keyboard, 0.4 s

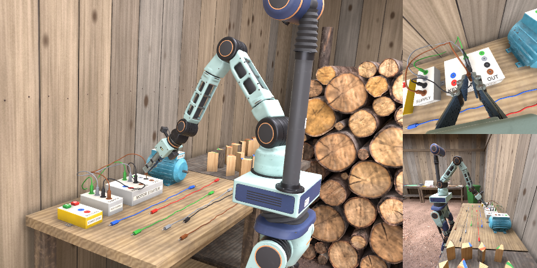R -197 497 1725, -57 73 37, 55 0 83, 13. Base. Camera 646, 1 19 98, 100 -6 0

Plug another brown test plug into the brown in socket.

> a15 f21 w9 i3 j5 x6
